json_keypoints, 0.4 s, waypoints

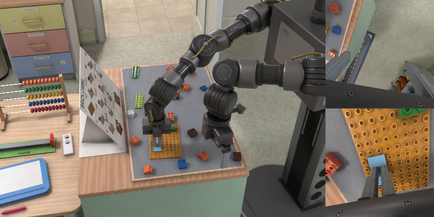R 648 -68 834, 1 -1 -100, -96 29 -1, 8. L 567 272 1097, 0 0 -100, 0 100 0, 110. Base. Camera 1000 1051 2035, -24 -72 -65, -94 34 -2
{"right": {"points": [647.4, -67.6, 954.4, 661.7, -72.5, 834.6, 635.1, -64.3, 834.3]}, "left": {"points": [566.6, 272.3, 1216.6, 567.1, 337.3, 1096.6, 567.1, 207.3, 1096.6]}, "base": [0.0, 0.0, 0.000]}

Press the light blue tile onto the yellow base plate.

{"right": {"points": [642.1, -67.9, 962.2, 655.8, -72.7, 842.3, 628.0, -64.6, 842.2]}, "left": {"points": [571.4, 272.0, 1214.5, 571.4, 337.0, 1094.5, 571.5, 207.0, 1094.5]}}
